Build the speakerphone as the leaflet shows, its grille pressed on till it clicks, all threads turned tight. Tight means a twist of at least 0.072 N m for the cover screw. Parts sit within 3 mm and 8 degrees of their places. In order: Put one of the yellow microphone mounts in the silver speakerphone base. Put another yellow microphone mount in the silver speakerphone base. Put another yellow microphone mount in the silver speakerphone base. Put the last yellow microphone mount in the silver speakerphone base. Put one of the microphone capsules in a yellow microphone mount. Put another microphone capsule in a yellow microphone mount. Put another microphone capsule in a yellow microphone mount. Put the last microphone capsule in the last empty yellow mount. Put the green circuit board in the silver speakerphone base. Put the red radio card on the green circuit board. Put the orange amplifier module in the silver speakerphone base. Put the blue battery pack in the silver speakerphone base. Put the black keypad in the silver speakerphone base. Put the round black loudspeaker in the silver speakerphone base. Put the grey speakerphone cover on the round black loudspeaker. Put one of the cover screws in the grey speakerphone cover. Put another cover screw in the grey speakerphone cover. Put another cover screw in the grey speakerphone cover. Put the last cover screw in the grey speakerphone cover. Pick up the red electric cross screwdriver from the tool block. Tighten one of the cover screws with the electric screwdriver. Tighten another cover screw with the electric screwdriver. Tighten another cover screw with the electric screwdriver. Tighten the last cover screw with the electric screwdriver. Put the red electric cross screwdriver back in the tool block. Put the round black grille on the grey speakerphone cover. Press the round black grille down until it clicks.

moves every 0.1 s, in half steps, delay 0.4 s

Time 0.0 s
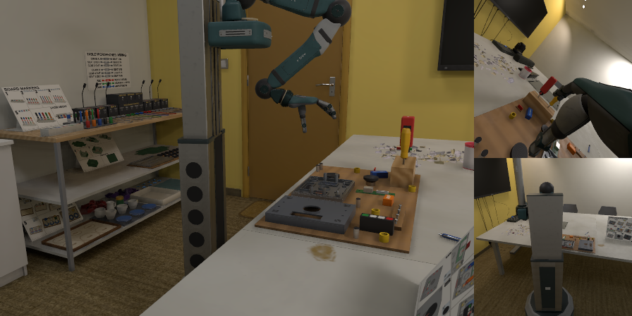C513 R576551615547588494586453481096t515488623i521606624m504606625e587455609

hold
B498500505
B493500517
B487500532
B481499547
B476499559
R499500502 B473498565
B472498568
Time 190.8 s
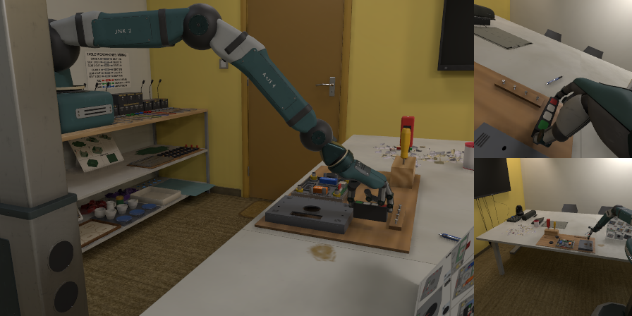C513 R580583482519593532588498453050t515502625i515591626m506544568e480477478

R425458556500490500500
R429462554500490503500
R436466549500492503500t502520500m500501499
R446472542500492503500
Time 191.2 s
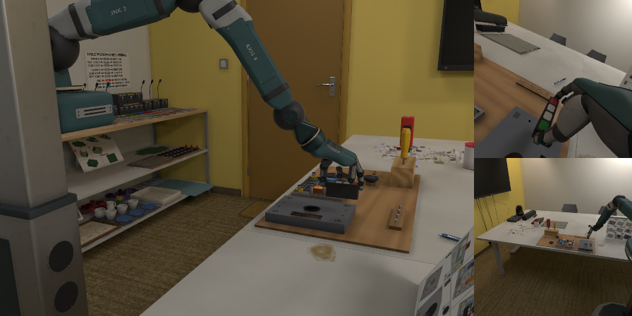C513 R564572493517593533591498458050t515503625i515592626m506544565e476457483

R457476535499492502500
R469482526
R478488518502498501500
R487494513502498501500
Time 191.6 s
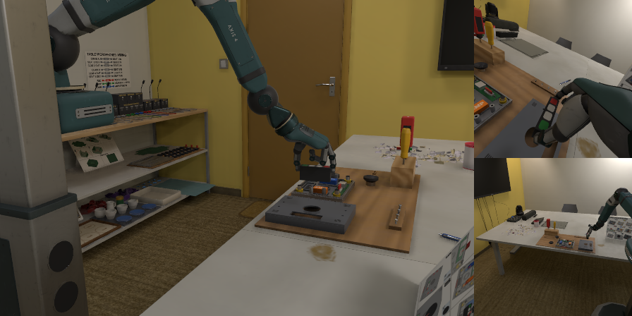C513 R549564503515593534593498464050t515502625i515592626m506544563e469443488

hold
hold
hold
hold
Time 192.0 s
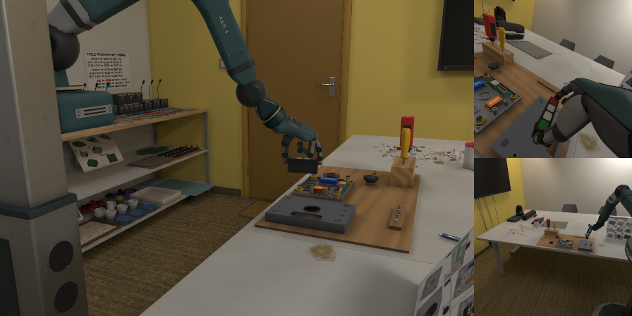C513 R543560507513593535595499468051t515502625i515591626m506545563e465437490

B501500500
B503500500
B507500500
B511500500
B515500501
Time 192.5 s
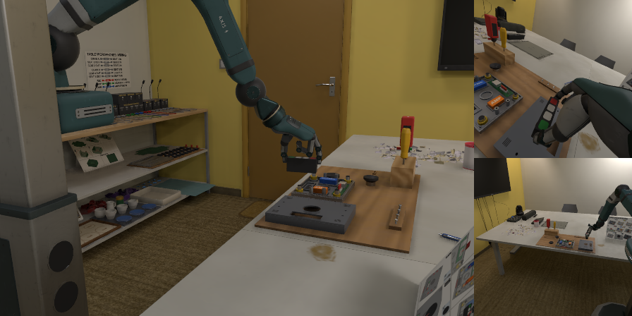C513 R543560508513593535595499468051t515502625i515591626m506545563e464437490

B519500501
B522500500
B525500500
B529500500
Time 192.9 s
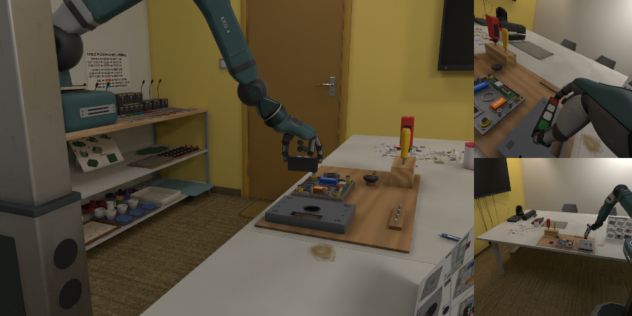C513 R544560511513593535595499468051t515502625i515591626m506545563e466437493

B533500500
B536500501
B540500501
B543500501
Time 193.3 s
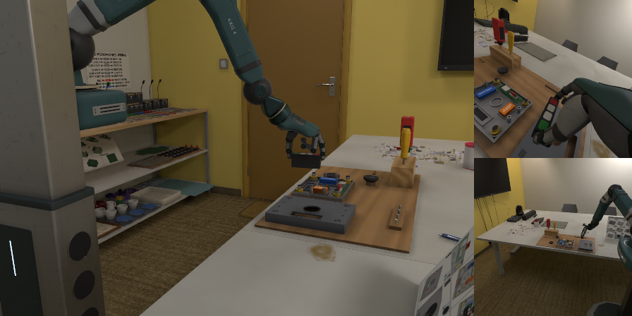C513 R548560521513593535595499468051t515502625i515591626m506545563e469437502

B545500501
B548500501
B552500501
B554500501
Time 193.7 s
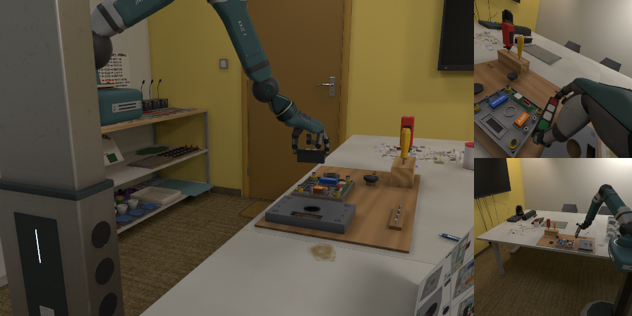C513 R555560537513593535595499468051t515502625i515591626m506545563e476437517

B557500501
B559500501
B561500501
B563500501
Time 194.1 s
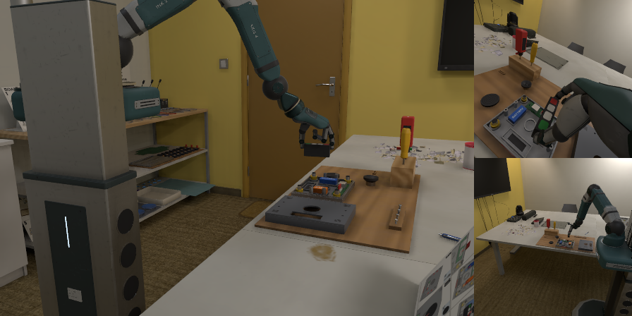C513 R564560557513593535595499469051t515502625i515591626m506545563e484437536

B565500501
B567500501
B569500502
B571500502
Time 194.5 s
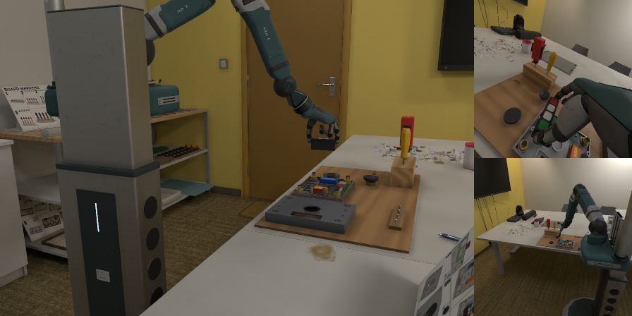C513 R574560582513593535595499469051t515502625i515591626m506545563e494437560

B571500502
B572500501
B573500501
B574500501
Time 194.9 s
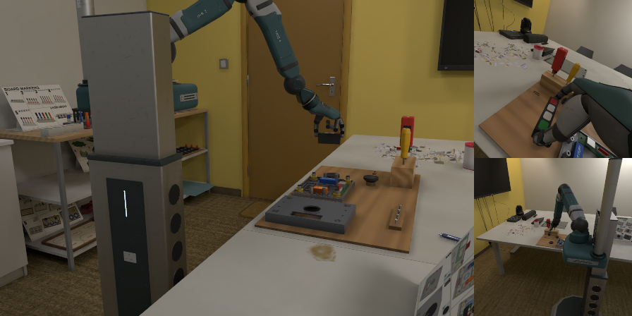C513 R586560610512593535595499469051t515502625i515591626m506545563e506437588

B574500502
B575500502
B575500502
B575500501
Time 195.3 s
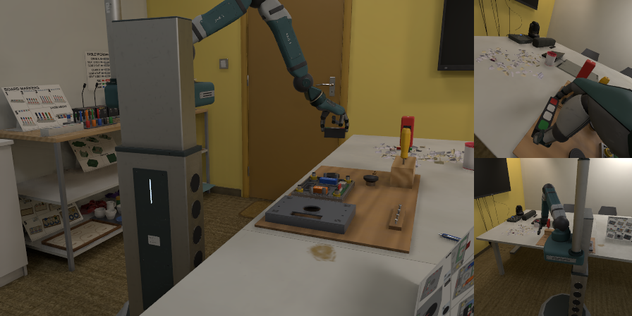C513 R598560640512593535595499470051t515502625i515591626m506545563e518437618

B575500501
B574500501
B573500502
B572500502
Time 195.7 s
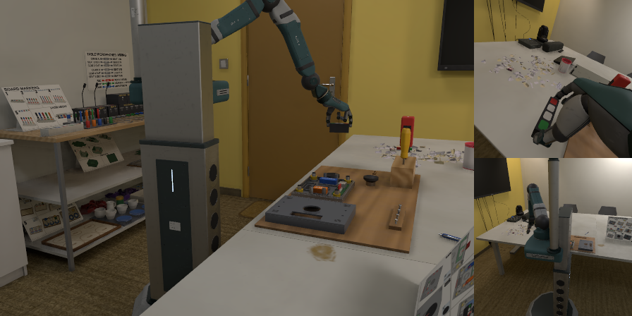C513 R611560672512593535595499470051t515502625i515591626m506545563e531437649

B572500501
B571500501
B569500501
B567500502
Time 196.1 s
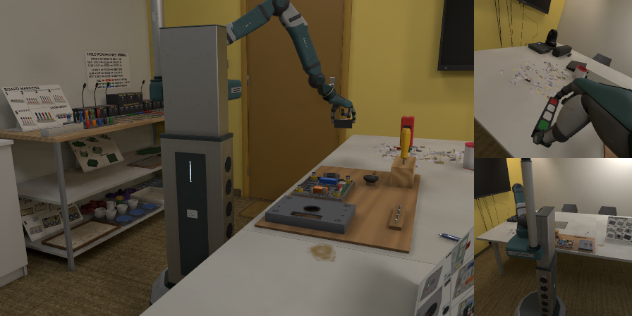C513 R623560703512593535596499470051t515502625i515591626m506545563e544437679

B565500502
B564500501
B562500501
B559500501
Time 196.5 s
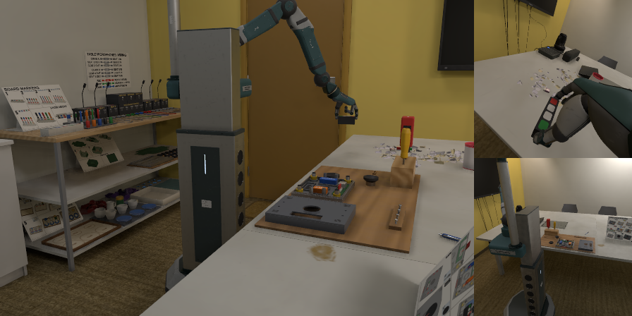C513 R635560732512593535596499471051t515502625i515591626m506545563e555437709

B557500501
B554500501
B552500501
B549500501
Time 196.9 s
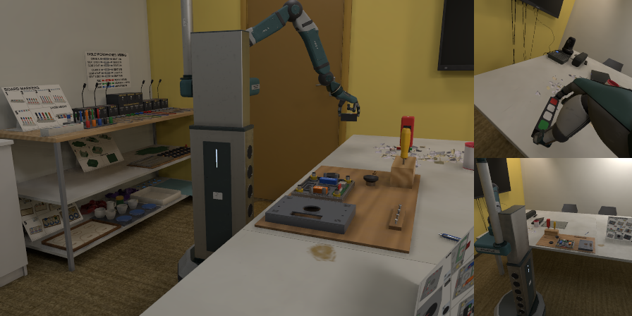C513 R645560759512593535596499471051t515502625i515591626m506545563e566437735

B546500501
B543500501
B540500501
B537500501
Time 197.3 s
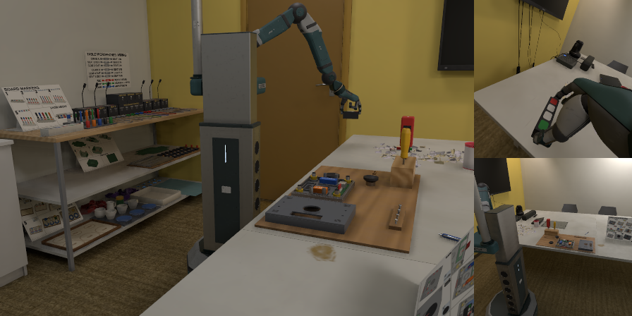C513 R654560781512593535596499471051t515502625i515591626m506545563e575437758

B533500501
B530500500
B526500500
B522500500
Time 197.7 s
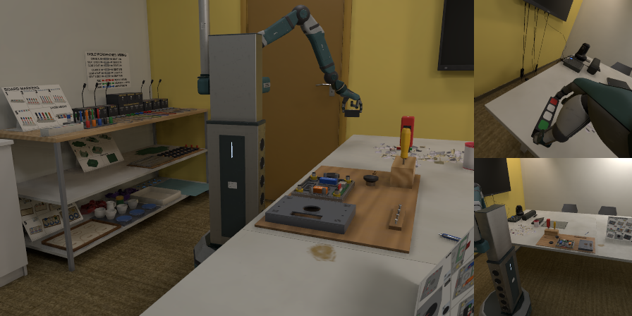C513 R660560799512593535596499472051t515502625i515591626m506545563e582437776

B519500500
B516500500
B512500500
B508500500
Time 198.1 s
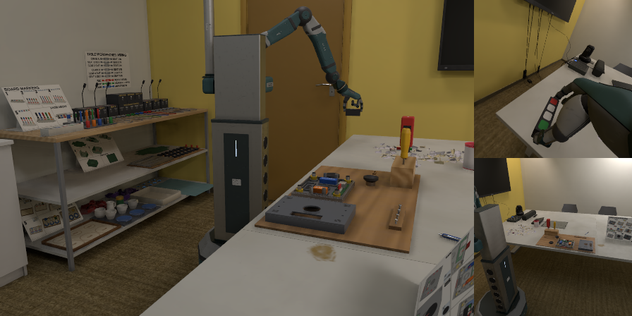C513 R665560811511593535596499472051t515502625i515591626m506545563e587437789

Rt500521500
B501500499
B500500495
B501500488
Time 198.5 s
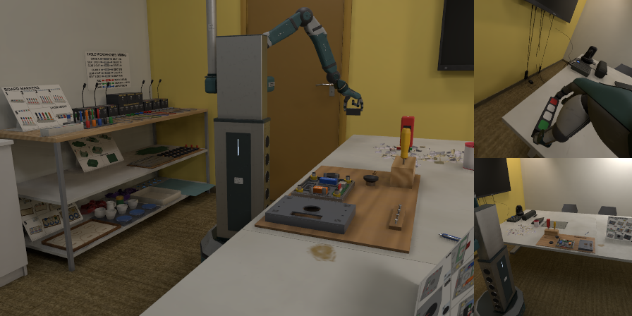C513 R667560817511593535596499472051t515502625i515591626m506545563e590437796

B501500482
B501500477
R500500497 B502500471
B502500465
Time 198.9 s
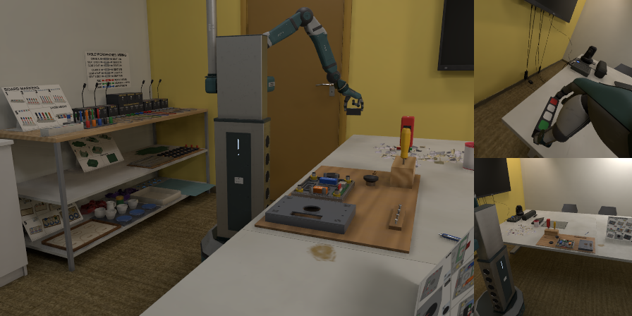C513 R668560816512593535596499471051t515502625i515592626m506545563e590437796

R500500500500500500500 B502500460
B503500456
B504500451
R500500500 B504500446
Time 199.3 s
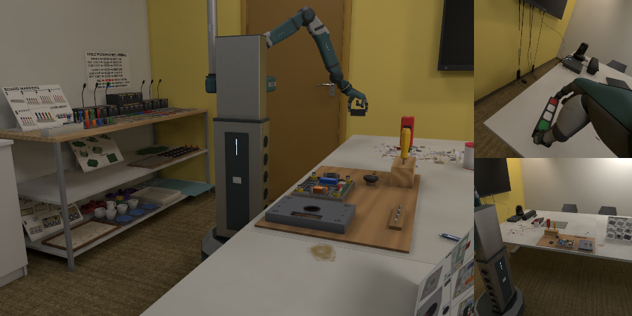C513 R671560804515593534593499463051t515502625i515592626m506545563e592437792

B503500442
B503500438
B504500434
B505500430
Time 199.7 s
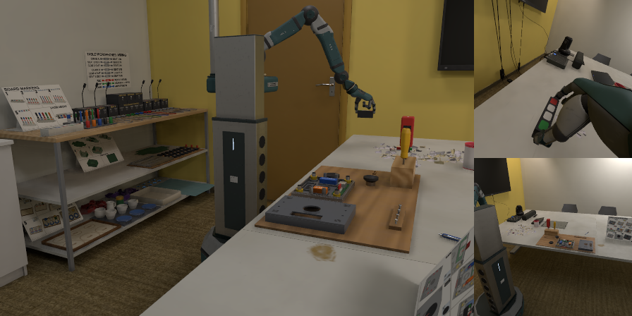C513 R675560783519593532587499451051t515502625i515592626m506545563e594437782

R500500500 B505500427
B505500424
B505500422
Rt502521500 B505500420
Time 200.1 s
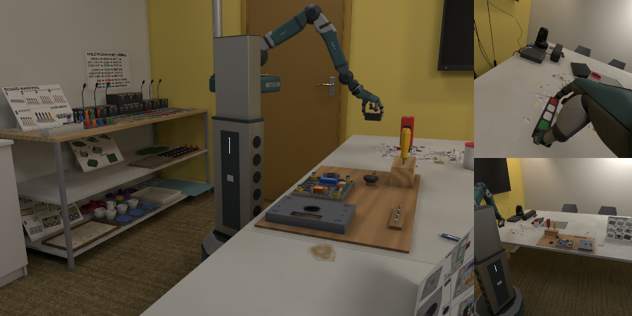C513 R675560753525593527576499435051t515502625i515592626m506545563e596437769

B505500418
R500500497 B505500417
B505500416
B506500415
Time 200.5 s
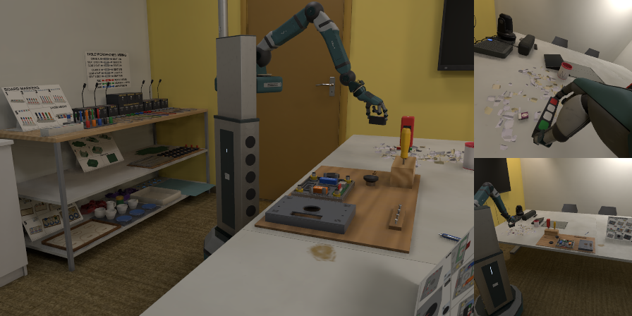C513 R667560719531593521558499419051t515502625i515592626m506545563e594437752

B506500415
B506500415
B505500416
B505500418
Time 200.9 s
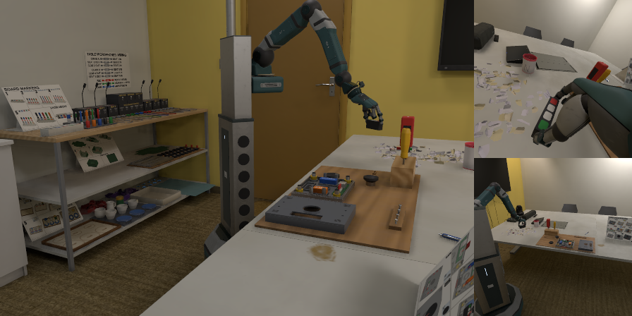C513 R650560684535593512536499407051t515502625i515592626m506545563e588437735

B505500419
B505500421
B505500424
B505500427
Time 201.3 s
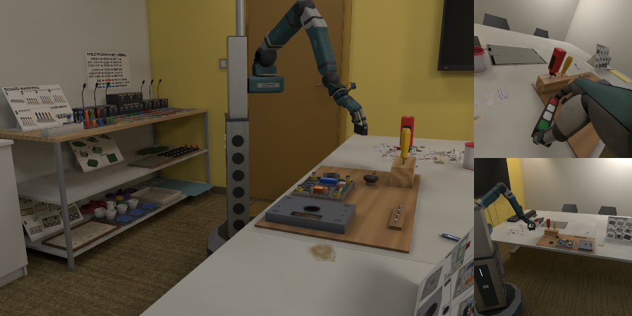C513 R624560654537593503511499401051t515502625i515592626m506545563e577437720

B505500429
R500498500 B505500433
B504500437
B504500441
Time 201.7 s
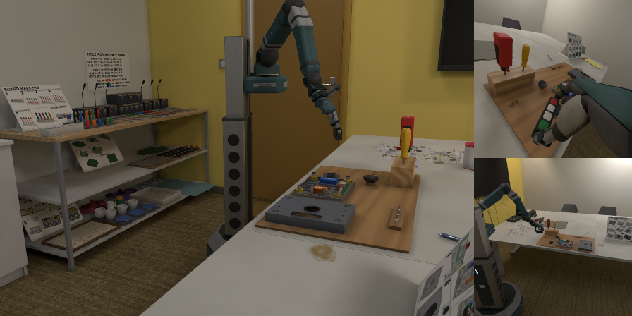C513 R595560634536593494487499401051t515502625i515592626m506545563e564437708

R499500502 B504500445
R502500501 B503500450
B503500455
B503500461
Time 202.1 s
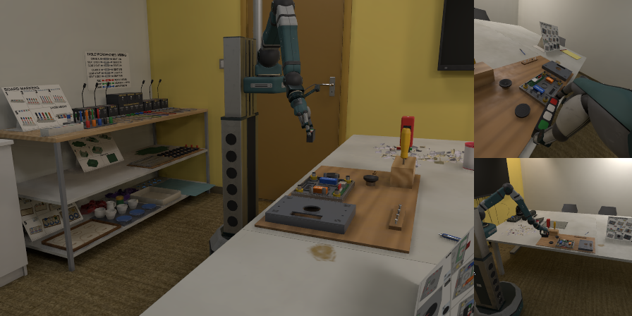C513 R566560622534593487467499406051t515502625i515592626m506545563e551437702

B503500466
B502500472
B501500477
B501500483
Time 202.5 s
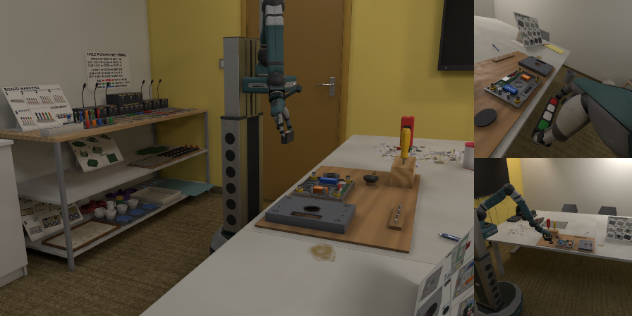C513 R544560618532593482453499412051t515502625i515592626m506545563e540437698

R502500501 B501500488
hold
hold
R502500501 B500500500
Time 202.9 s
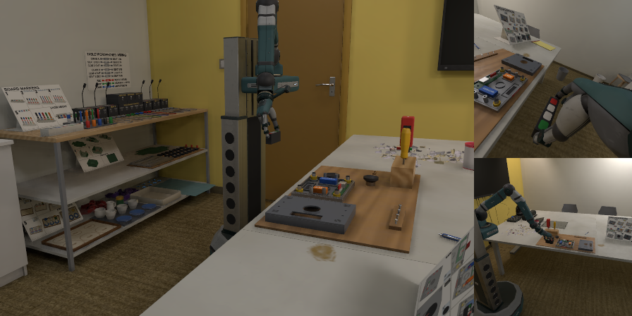C513 R532560617531593479446499416051t515502625i515592626m506545563e534437697

R517500501500496500500
R537500499500492500500
R555498498500490500500
R570498499500486500500
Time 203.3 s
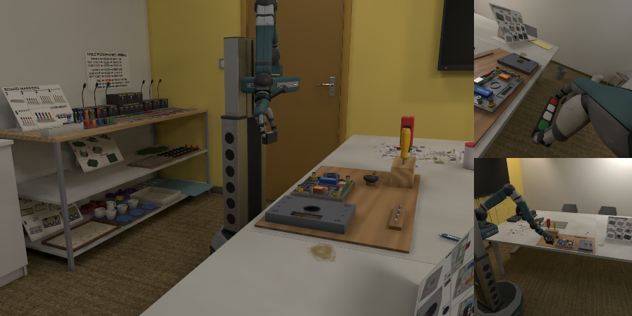C513 R530560617530593479445499416051t515502625i515592626m506545563e532437697

R567500499500488500500
R557500499500490500500
R541500500500492500500
R528500500
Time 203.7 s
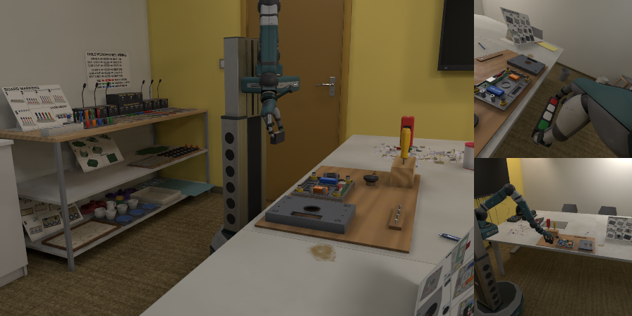C513 R539560616531593481450499413051t515502625i515592626m506545563e536436696

R516500500500498500500
hold
hold
hold
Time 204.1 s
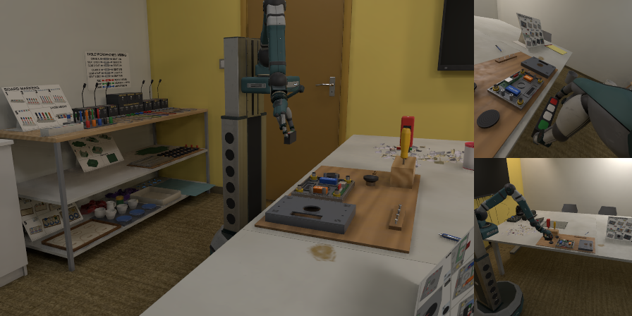C513 R549560616533593483457499410051t515502625i515592626m506545563e541437696

B502500496
B508500483
R501500498500500500500 B515500466
R500500497 B522499450
B527498439
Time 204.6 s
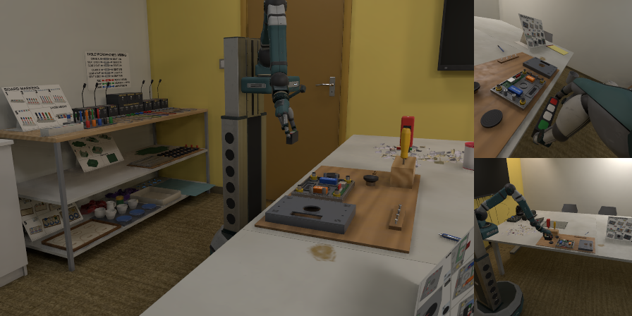C513 R551561616533593483457499409051t515502625i515592626m506545563e542437696

B529498435
R500500500 B528498439
B524499446
B519499459
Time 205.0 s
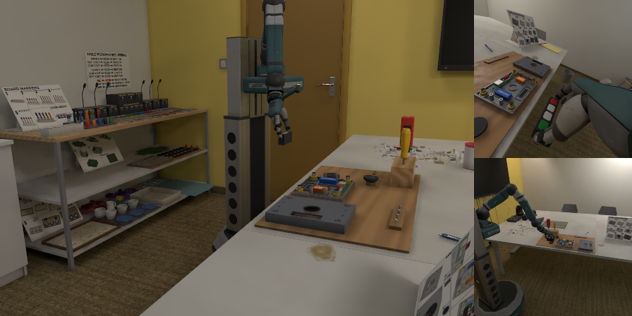C513 R541560611531593480449499414051t515502625i515592626m506545563e540437691

B511499475
R502500501
hold
R500498503
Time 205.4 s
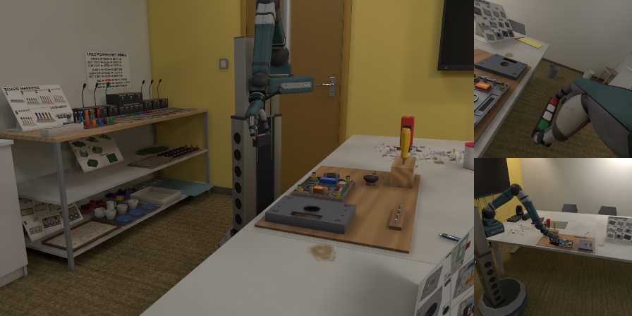C513 R519560604527593475434499425051t515502625i515592626m506545563e533437683

hold
hold
hold
hold
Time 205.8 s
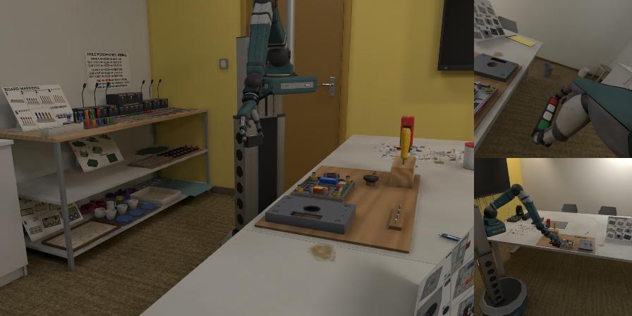C513 R514560603526593474431499428051t515502625i515592626m506545563e531437681

R512506492500498500500
R526512480500494500500
R543520465500490500500
R557528454500488500500
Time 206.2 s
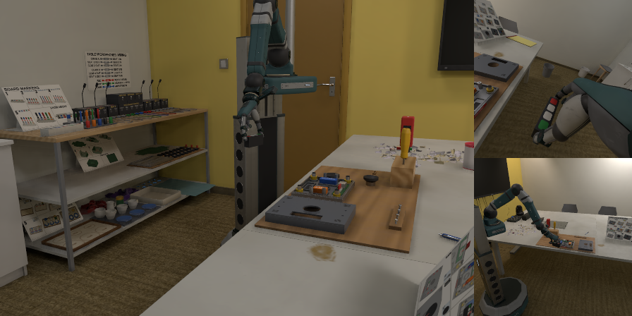C513 R514560603526593474431499427051t515502625i515592626m506545563e531437681

R569534445500486500500
R576536443501486498500
R577536441500486500500
R576536440498486499500
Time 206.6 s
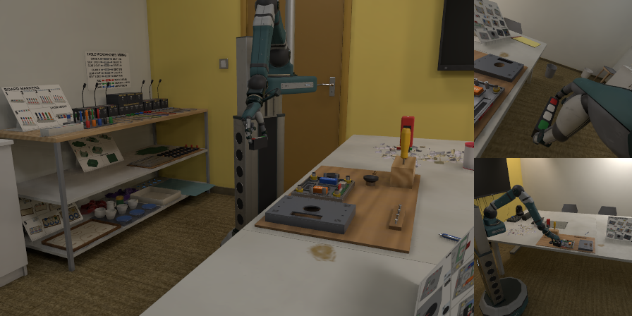C513 R519563599527593475434499425051t515502625i515592626m506545563e533440678

R576536440498486499500
R573536443498488499500
R568534449500490500500
R558532456500490500500
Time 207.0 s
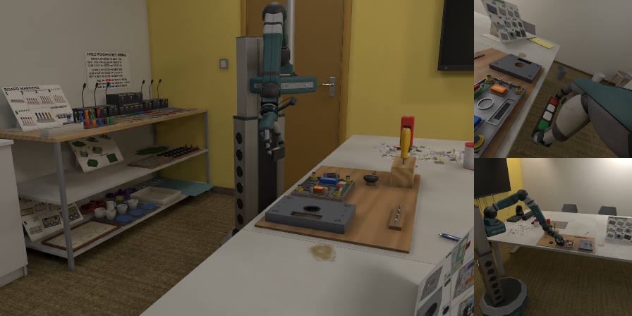C513 R535571586530593479443500418051t515502625i515592626m506545563e540450671

R545532466498494499500
R531530476498496499500
R517524488
R505518497
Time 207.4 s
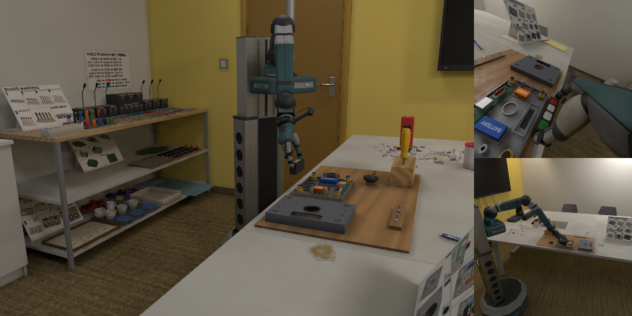C513 R551579574532593482451500413051t515502625i515592626m506545563e548463665

R500510500
hold
hold
hold
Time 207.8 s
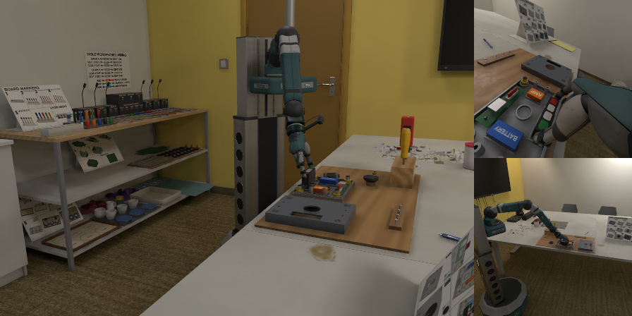C513 R558586568533593484455500411051t515502625i515592626m506545563e551472663

R498500499
R498502499
R498504499
R498506499t500520499
R499508502
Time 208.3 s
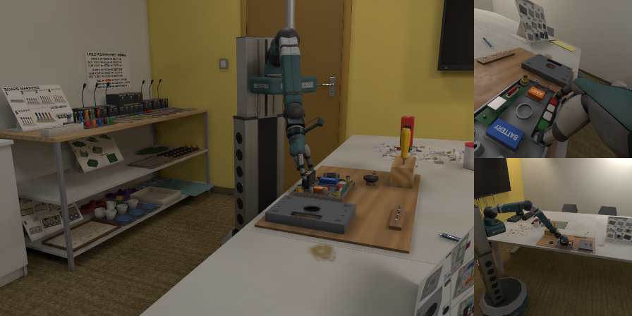C513 R558587568533593483455500411051t515502625i515592626m506545563e551474663

R499510502
R500510500
R500508500
R500504500
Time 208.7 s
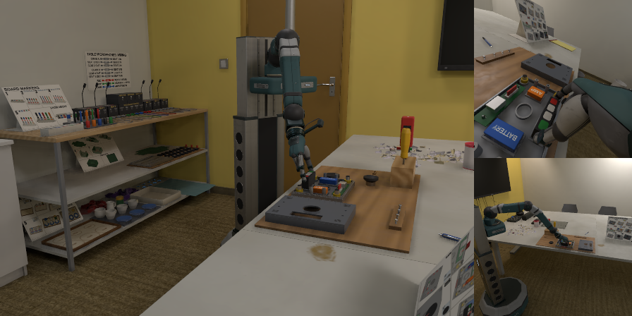C513 R558588568533593483455500411051t515502625i515592626m506545563e551475663

R500502500
hold
hold
Rt501510501i500490501
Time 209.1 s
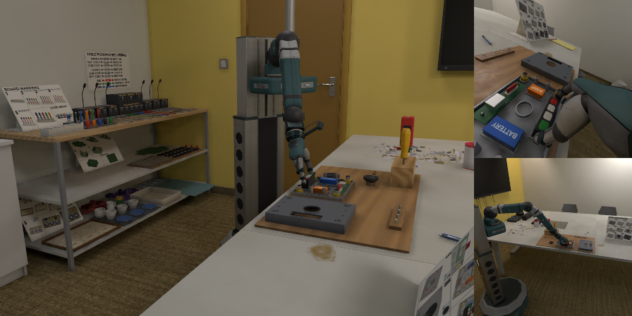C513 R558590568533593483455500411051t515502624i515591626m506545563e551477663

Rt500500501i499500500
Rt500498500i500502500
Rt500496500i500504500
Ri500504500
Rt500497500i500502500
Rt500498500i500501500m500499505
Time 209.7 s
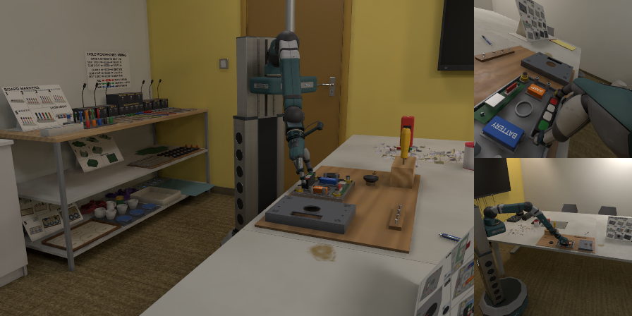C513 R558590568533593483455500411053t515501625i515592626m506545563e551477663

Rm500498507
R500492500i500501500m500498508
R500478500m500500506
R505468507499498502500m500501504
R515466520500496500500
R529468538500496500500
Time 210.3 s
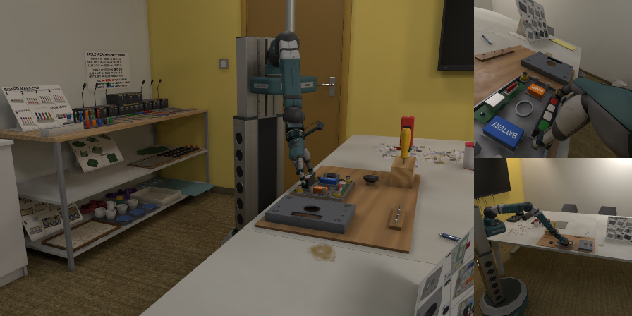C513 R558590568533593483455500411059t515496625i515597626m506543567e551477663

R542474559500492500500m500500501
R554480573502490501500
R559482580503490500500
R562484583501488498500
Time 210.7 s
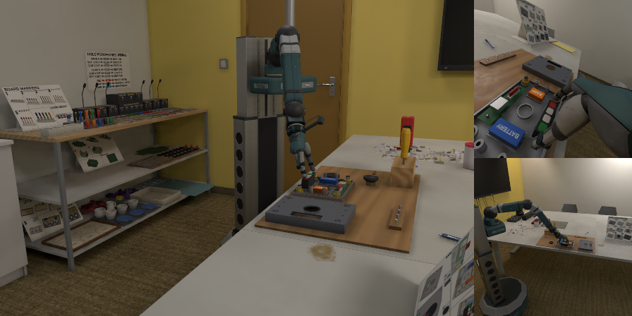C513 R559584570533593483456500410060t515496625i515598626m506543573e552470664

R563484581500488500500
R565484582500486500500
R565486582503486500500
R565486582503486500500
